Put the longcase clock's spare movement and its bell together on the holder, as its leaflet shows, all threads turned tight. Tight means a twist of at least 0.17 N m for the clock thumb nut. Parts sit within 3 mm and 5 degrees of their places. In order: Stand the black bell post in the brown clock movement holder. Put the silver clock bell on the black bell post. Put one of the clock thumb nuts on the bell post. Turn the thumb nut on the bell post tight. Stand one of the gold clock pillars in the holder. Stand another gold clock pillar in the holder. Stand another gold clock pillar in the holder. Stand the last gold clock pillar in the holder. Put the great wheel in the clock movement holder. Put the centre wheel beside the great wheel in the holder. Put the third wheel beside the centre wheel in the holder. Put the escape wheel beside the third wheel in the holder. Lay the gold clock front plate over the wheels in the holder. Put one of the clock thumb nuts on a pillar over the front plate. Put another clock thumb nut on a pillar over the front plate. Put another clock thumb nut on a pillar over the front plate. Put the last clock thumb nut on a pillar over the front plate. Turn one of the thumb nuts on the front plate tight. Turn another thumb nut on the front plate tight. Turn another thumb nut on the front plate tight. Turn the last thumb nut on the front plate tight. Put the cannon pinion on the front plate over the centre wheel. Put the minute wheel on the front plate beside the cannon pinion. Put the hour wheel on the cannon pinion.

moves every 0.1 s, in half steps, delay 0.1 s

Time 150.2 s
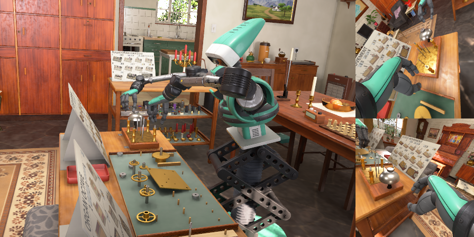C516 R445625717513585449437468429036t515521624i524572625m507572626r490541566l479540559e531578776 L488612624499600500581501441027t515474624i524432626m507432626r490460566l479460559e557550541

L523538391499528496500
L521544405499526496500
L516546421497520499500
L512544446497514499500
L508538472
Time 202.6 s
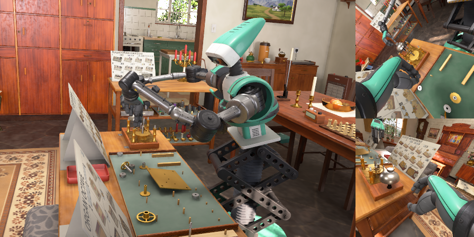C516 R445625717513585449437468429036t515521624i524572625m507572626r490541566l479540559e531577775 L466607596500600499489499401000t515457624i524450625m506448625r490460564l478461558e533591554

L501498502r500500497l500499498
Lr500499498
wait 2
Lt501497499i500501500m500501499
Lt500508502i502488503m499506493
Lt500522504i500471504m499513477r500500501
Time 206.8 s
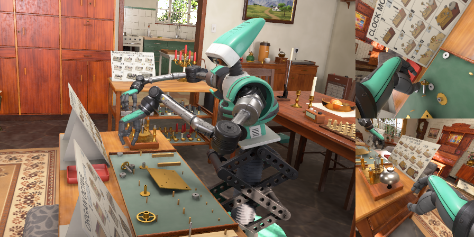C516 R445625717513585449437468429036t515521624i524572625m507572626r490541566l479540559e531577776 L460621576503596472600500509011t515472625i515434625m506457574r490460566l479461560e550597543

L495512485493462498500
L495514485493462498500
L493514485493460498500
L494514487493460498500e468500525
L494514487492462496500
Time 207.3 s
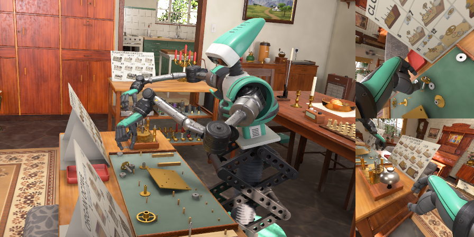C516 R445625717513585450437468429036t515521624i524572625m507572626r490541566l479540559e531577776 L459625572513594470591500540011t515472625i515434625m506457574r490460566l479461560e544599548

L495516485494462496500
L495518485494464496500
L496520487495468497500
L497522490495476497500
L498526494497486499500
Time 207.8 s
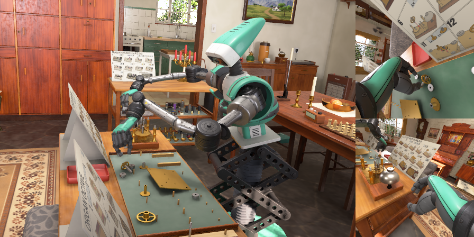C516 R445625717513585449437468429036t515521624i524572625m507572626r490541566l479540559e531577775 L458630568526592472573500568011t515472625i515434625m506457574r490460566l479461560e536601555

L499522498500494500500
L500512500500498500500
hold
hold
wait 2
L499512503
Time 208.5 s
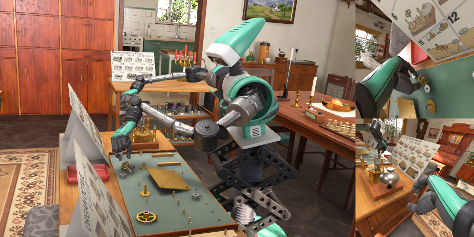C516 R445625717513585449437468429036t515521624i524572625m507572626r490541566l479540559e531577775 L458633568527592472571500570011t515472625i515434625m506457574r490460566l479461560e536602556

L496524506
L496528506
L499522503
L500518500
L502516499
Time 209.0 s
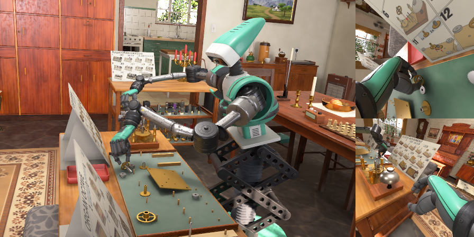C516 R445625717513585449437468429036t515521624i524572625m507572626r490541566l479540559e531577775 L457638569527592472571500570011t515472625i515434625m506457574r490460566l479461560e536604557

L500510500
L500504500
hold
hold
hold
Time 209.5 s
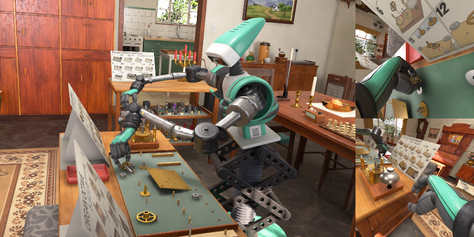C516 R445625717513585449437468429036t515521624i524572625m507572626r490541566l479540559e531577775 L457640569527592472571500570011t515472625i515434625m506457574r490460566l479461560e536605558

Lt500494500i500504500
hold
Lt500494500i500504500
Lt500497499i500502499
Lt501493497i501507498m500500498r500500498l500500498
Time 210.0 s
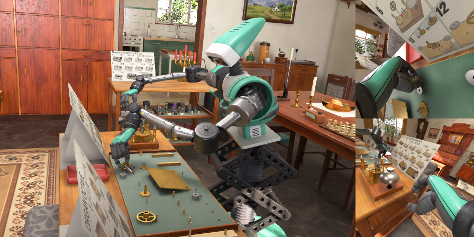C516 R445625717513585449437468429036t515521624i524572625m507572626r490541566l479540559e531577775 L458640569527592472571500570007t515468625i515436626m506457574r490460566l479461560e536605558

Lt501490496i501509497m500500497r500500497l501500497
Lt501490497m500500497
Lm500500497r500500497l501499497
Lm500500497r500500497
Lm500500497l500500498
Lm500500497r499500497l500500498
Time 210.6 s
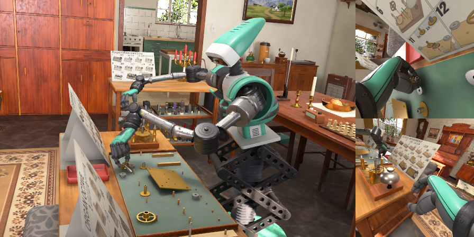C516 R445625717513585449437468429036t515521624i524572625m507572626r490541566l479540559e531577775 L458640569527592472571500570007t515469624i515436625m506456569r491460561l479460555e536605558

hold
Lm500500497r500499497l500499498
Lt501486496i502513496m500500497l500499498
Lt501484496i502514496m500500497r500499498
Lt501484495m500499498r499499499l500499499
Li502515495r499499499l500499499
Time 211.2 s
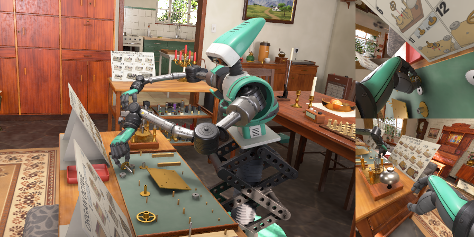C516 R445625717513585449437468429036t515521624i524572625m507572626r490541566l479540559e531577775 L458640569527592472571500570007t515468625i515436626m507456564r490459557l478459552e536605558

Lm500499499r500499499
Lr500499499
hold
L501498502t501486496i502513496
L499498503t501487496
Lt501488497i502512497
Lt501489497i502511497
hold
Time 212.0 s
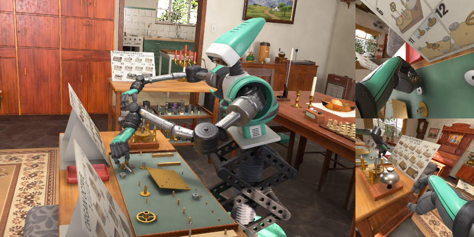C516 R445625717513585449437468429036t515521624i524572625m507572626r490541566l479540559e531577775 L457640569527592472571500570008t515468625i515436626m507455563r490457556l478458551e536605558

Lt501490497i501510497
hold
hold
Lt501491497i501509497m500500501r500500501
Lt501496499i501505499m500500502r500501502l500500502
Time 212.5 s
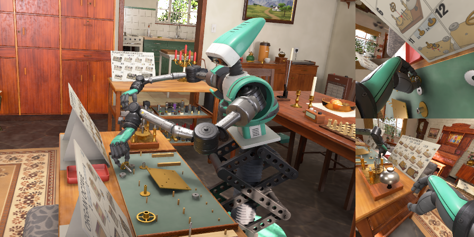C516 R445625717513585449437468429036t515521624i524572625m507572626r490541566l479540559e531577775 L457640569527592472571500570008t515469625i515436625m507455563r490458556l478458551e536605558

Lt500501500i500501500m500500506r500502505l501503505
Lt500503500i500499500m500501506r500502508l501503507
Lr500501507
Lm500500503l500500504
Lr500500502
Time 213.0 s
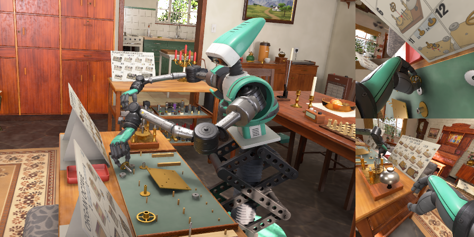C516 R445625717513585449437468429036t515521624i524572625m507572626r490541566l479540559e531577775 L457640569527592472571500570011t515471625i515435625m507456570r490460565l479461559e536605558

L499498503m500500502
Lm499500502
Li500501500m499500502
L500500500m500500502
Lm500500502
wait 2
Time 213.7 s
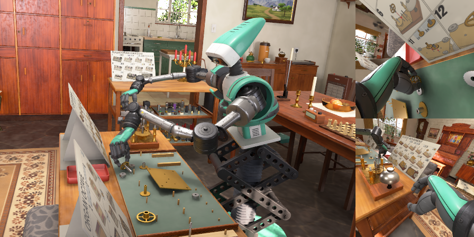C516 R445625717513585449437468429036t515521624i524572625m507572626r490541566l479540559e531577775 L457640570527592472571500570010t515471625i515435625m506456574r490460566l479461560e535605558

Lt500494500i500505500
hold
Lt500494500i501505500
Lt500495500i501506500
Lt500495500
Lt500499500i500503500
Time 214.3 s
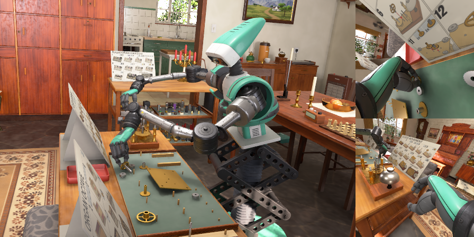C516 R445625717513585449437468429036t515521624i524572625m507572626r490541566l479540559e531577775 L457640570527592472571500570001t515465625i516442626m506456574r490460566l479461560e535605558

Lt500495498i500505498r500500499l500500499
Lt501490496i502509496m500500497r500500497l501500497
hold
Lt501490497i502509497m500500497r500500497l501500497
Li501509497m500500497r500500497
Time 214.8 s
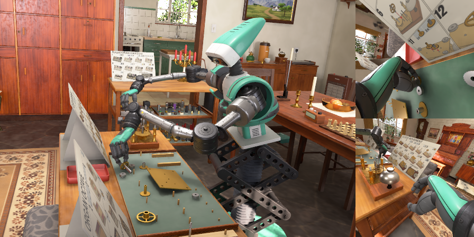C516 R445625717513585449437468429036t515521624i524572625m507572626r490541566l479540559e531577775 L457640570527592472571500570000t515463624i517443625m506456571r490460563l479461557e535605558

Lm500500497r500500497l500500498
Lm500500497r500500497l500500498
hold
Lm500500497r500499497l500499498
L503494497t501492498i501508498m500500497l500499498
L505486496t501493498i501507498m500500497
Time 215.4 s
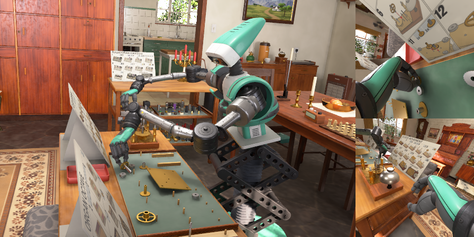C516 R445625717513585449437468429036t515521624i524572625m507572626r490541566l479540559e531577775 L457640569527592472571500570000t515463624i516443625m506456566r490460558l479460553e536604558

L508478493m500500499r500498500l500499499
L510476491t500494498i500506498l500499500
L511476488m500500501r499499501l500500501
L511480488m500500502
L513482487t501494499r500501501l501501501
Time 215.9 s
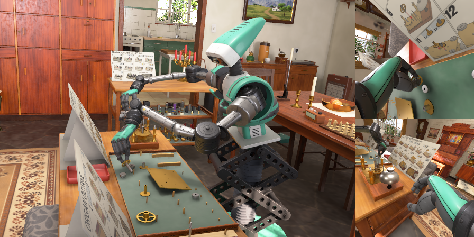C516 R445625717513585449437468429036t515521624i524572625m507572626r490541566l479540559e531577775 L459635568527592472571500570000t515464624i516443626m506456565r490458558l478459552e537603556

L515482487m500500502r500500501l501500501
L516484484i501505499r500500501
L517486482r500500501l500500501
L517490482e515490480
L516492484t500495498
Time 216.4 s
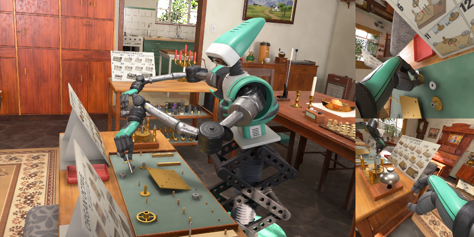C516 R445625717513585449437468429036t515521624i524572625m507572626r490541566l479540559e531577775 L463631564527592472571500570000t516463625i516442626m506456567r490458560l479459554e540602552

L511494488
hold
hold
L502500499
hold
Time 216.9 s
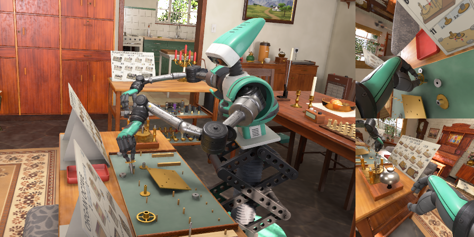C516 R445625717513585449437468429036t515521624i524572625m507572626r490541566l479540559e531577775 L465630561527592472571500570000t515464624i516442626m506456567r490458560l478460554e542601550

hold
hold
Lt500493498i501508497
L500498500m500500499r500500499
L500490500l501500499
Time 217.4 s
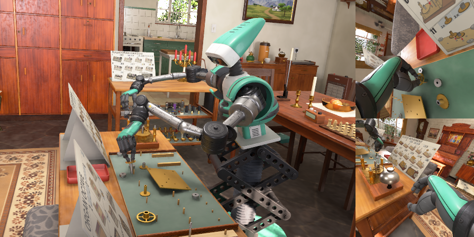C516 R445625717513585449437468429036t515521624i524572625m507572626r490541566l479540559e531577775 L465630561527592472571500570000t515464624i516443626m506456567r490458560l478460554e542601550

L500480500
L501472502m500500499r500499499
L501466504
L499460517501500502500e487482504
L499458534e481458500
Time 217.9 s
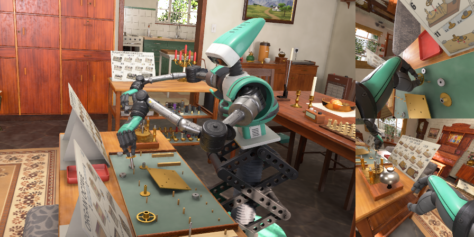C516 R445625717513585449437468429036t515521624i524572625m507572626r490541566l479540559e531577775 L465624562527592472571500570000t515464625i516443626m506456566r490458559l479460553e541599550

L497458556503500503500e474432498
L498458570504502505500e470424504
L499460580504502505500e468426513
L498464585506502504500e466434524
L496468585506502504500e466442530
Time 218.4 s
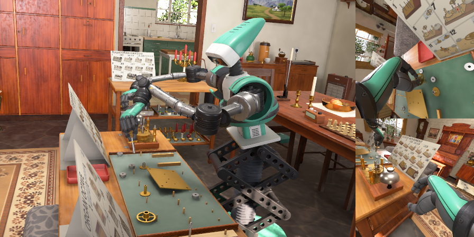C516 R445625717513585449437468429036t515521624i524572625m507572626r490541566l479540559e531577775 L464614580523594475572501569000t515464625i516443626m506456566r490458559l479460553e533580552

L496470585506502504500e467450534
L496472585506502504500e465454541
L497472587506502504500e466458545
L500472589506502504500e468464549
L500474589506502504500e471460552
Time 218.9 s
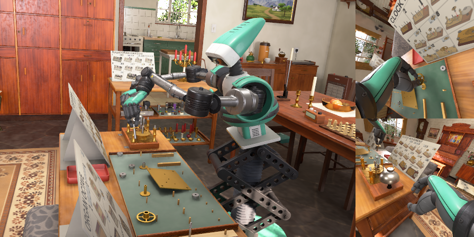C516 R445625717513585449437468429036t515521624i524572625m507572626r490541566l479540559e531577775 L463607603518596478573502568000t515464625i516443626m506456566r490458559l479460553e524569563

L497474587506504504500e476446554
L497474587506504504500e481434559
L499476587506502504500e486434561
L500476589506502504500e491432568
Re500502500 L500478589506502504500e497436573
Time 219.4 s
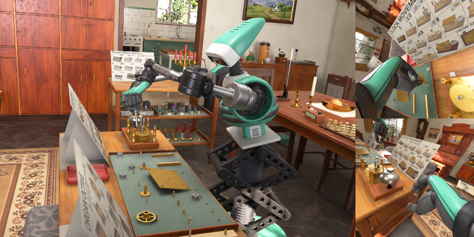C516 R445625717513585449437468429036t515521624i524572625m507572626r490541566l479540559e531577775 L462601623515597482574502567000t515464625i516443626m506456566r490458559l479460553e520556575

L497478587506502504500e497448575
L499484587506502504500e493474570
L498488589506502504500e490496566
L500494589506502504500e490502571
L499504587506504504500
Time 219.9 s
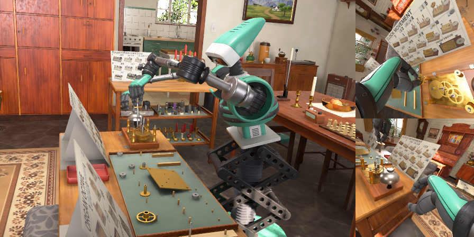C516 R445625717513585449437468429036t515521624i524572625m507572626r490541566l479540559e531577775 L461597647511598486575501566000t515464625i516443626m506456566r490458559l479460553e518546594

L498516572504502505500
L499532555504502505500e489530544
L500536532e487538519
L500530513e487540504
L501518502
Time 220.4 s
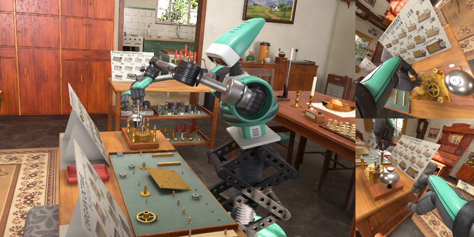C516 R445625717513585449437468429036t515521624i524572625m507572626r490541566l479540559e531577775 L460603661507599488576502565000t515464625i516443626m506456566r490458559l479460553e515552607

hold
hold
hold
hold
L500500500506500506500
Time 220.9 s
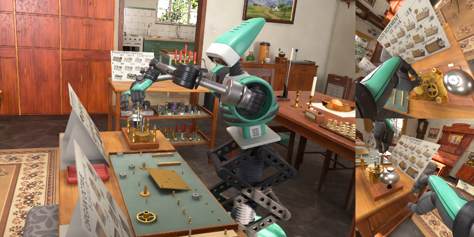C516 R445625717513585449437468429036t515521624i524572625m507572626r490541566l479540559e531577775 L460605661507599488576502565000t515464625i516443626m506456566r490458559l479460553e514555607

L503504501511500513500
L504504499513500513500
L502504499509500510500
L500500500506500506500
hold
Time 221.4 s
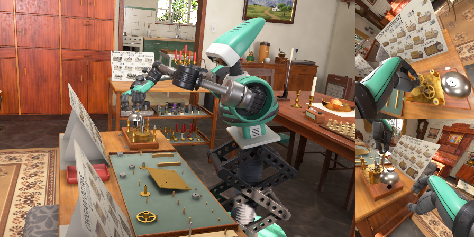C516 R445625717513585449437468429036t515521624i524572625m507572626r490541566l479540559e531577775 L460606662498600496576504565000t515464625i516443626m506456566r490458559l479460553e514556602

hold
hold
hold
L500500500501500502500t502493498
hold
L500500500503500501500
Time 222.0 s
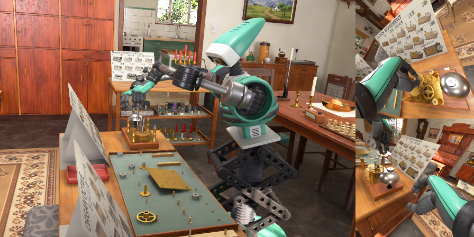C516 R445625717513585449437468429036t515521624i524572625m507572626r490541566l479540559e531577775 L460606662497600497576504565000t516464625i516443626m506456566r490458559l479460553e514556601

L502498499
hold
hold
L500498500
hold
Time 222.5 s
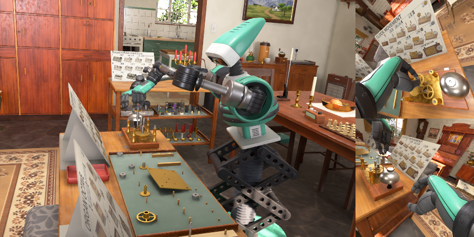C516 R445625717513585449437468429036t515521624i524572625m507572626r490541566l479540559e531577775 L460606662497600498576504565000t516464625i516443625m506456566r490458559l479460553e514556600

hold
L500500500
L502502499
L502506499
L500506500
L500506500
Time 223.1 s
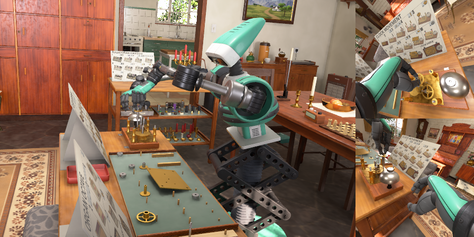C516 R445625717513585449437468429036t515521624i524572625m507572626r490541566l479540559e531577775 L460607662497600498576504565000t516464625i516443625m506456566r490458559l479460553e514556600

L500506500
L500508500t500493498
L500510500
hold
hold
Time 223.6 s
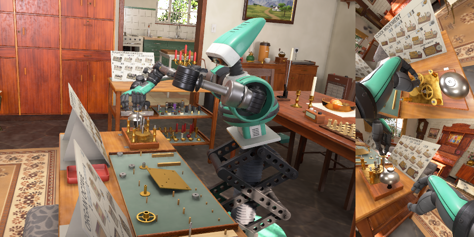C516 R445625717513585449437468429036t515521624i524572625m507572626r490541566l479540559e531577775 L460607662496600498576504565000t516464625i516443625m506456566r490458559l479460553e513557601

L499510498
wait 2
L500504500
L500498500
L500492500
L502488499
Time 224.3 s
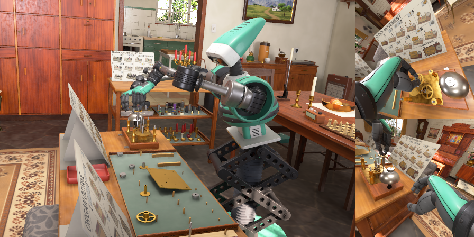C516 R445625717513585449437468429036t515521624i524572625m507572626r490541566l479540559e531577775 L460607662497600498576504565000t516464625i516443625m506456566r490458559l479460553e513556601

L502490499
hold
hold
hold
hold
hold
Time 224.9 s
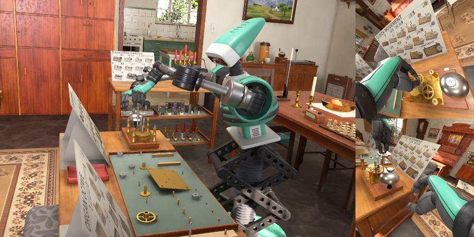C516 R445625717513585449437468429036t515521624i524572625m507572626r490541566l479540559e531577775 L460606662497600498576504565000t515464625i516443625m506456566r490458559l479460553e514556600

L500500500503500501500
hold
hold
hold
hold
hold
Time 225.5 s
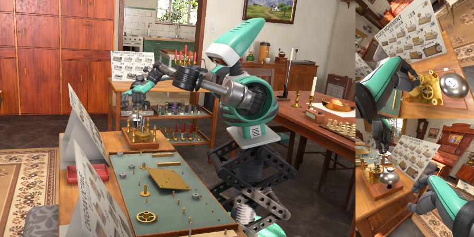C516 R445625717513585449437468429036t515521624i524572625m507572626r490541566l479540559e531577775 L460606662496600499576503565000t515464625i516443625m506456566r490458559l479460553e514556600

L502502499
L502506499
L502506499
L500506500
L500506500
L500506500
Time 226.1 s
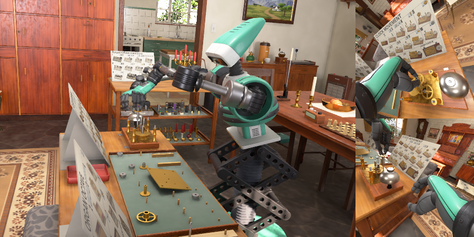C516 R445625717513585449437468429036t515521624i524572625m507572626r490541566l479540559e531577775 L460607662496600499576503565000t515464625i516443625m506456566r490458559l479460553e513557600

L502506499
L502504499
L502502499
L500500500
L500500500
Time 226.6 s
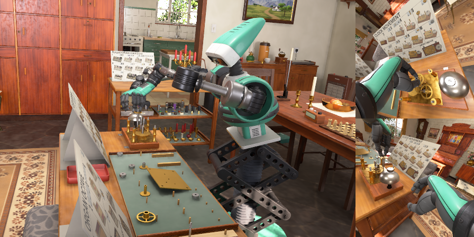C516 R445625717513585449437468429036t515521624i524572625m507572626r490541566l479540559e531577775 L460609662496600499576503565000t515464625i516443625m506456566r490458559l479460553e513557600

hold
hold
L502516499498500501500
L502534499e497508505
L501546502
L501544502
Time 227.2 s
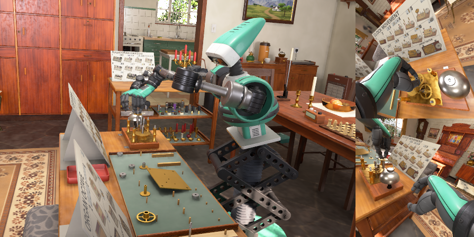C516 R445625717513585449437468429036t515521624i524572625m507572626r490541566l479540559e531577775 L460612662496600498576504565000t515464625i516443625m506456566r490458559l479460553e513559600

L500544500
L500542500t499492498
L500534500
L500520500
L502510499
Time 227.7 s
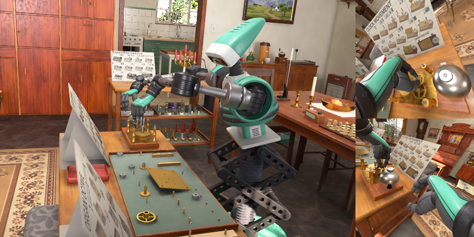C516 R445625717513585449437468429036t515521624i524572625m507572626r490541566l479540559e531577775 L460624662496600498576504565000t514464625i516443625m506456566r490458559l479460553e512564601

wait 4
Lt501496499i501503499
Lt501500500i500501500
Lt500501500i500499500
Lt500502500i500499500
Lt500503500i500498500
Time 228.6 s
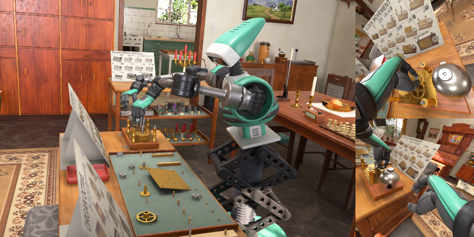C516 R445625717513585449437468429036t515521624i524572625m507572626r490541566l479540559e531577775 L460625662496600498576504565001t514465625i516441626m506456566r490458559l479460553e512565601

Lt499503500i499497500
Lt499505500i499496500
Li499498500
Lt500504500
Lt501501500m500500502r500500502l500500502
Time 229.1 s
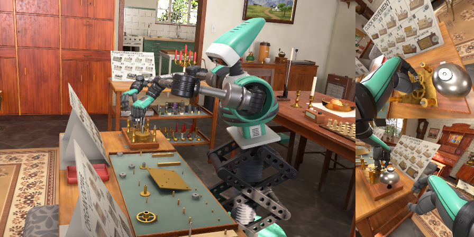C516 R445625717513585449437468429036t515521624i524572625m507572626r490541566l479540559e531577775 L460625662496600498576504565008t514470625i515438626m506456566r490458559l479460553e512565601

L500486500t501499500m500501503r500502503l500501502
L500466500m500501503l500501502
L499448498m500501503r500501503l500501502e505472496
L501440497m500500505l501501502e506468498
L500444500r500500502l500500502e506470500
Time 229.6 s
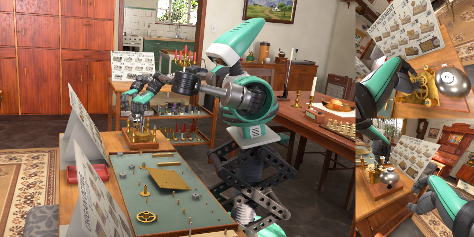C516 R445625717513585449437468429036t515521624i524572625m507572626r490541566l479540559e531577775 L460617662496600498576504565006t514469625i515438626m507457570r490460563l478461556e512562600

L501458502r500500502l500500502
L500474500m500500501r500500502
Lm500500501r500500502l501500502
hold
hold
